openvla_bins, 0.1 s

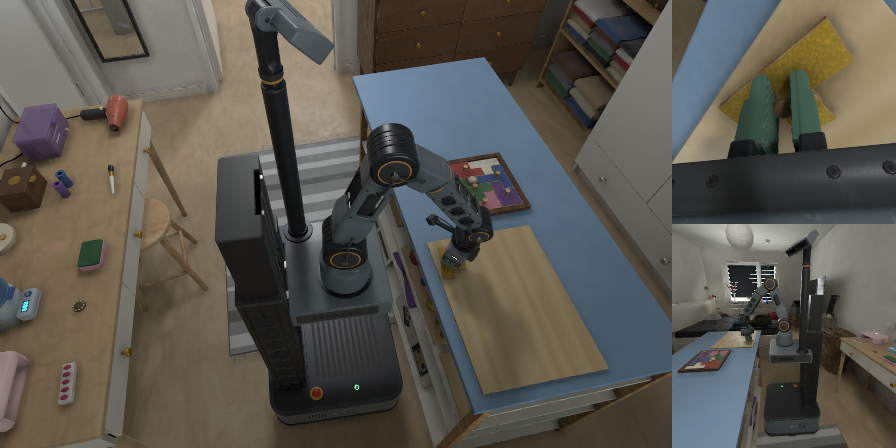R 321 98 1201, -13 51 85, 51 -70 50, 13. Base. Camera 1070, -3 -59 -81

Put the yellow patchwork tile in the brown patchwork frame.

128 125 125 128 128 128 0 128 128 128
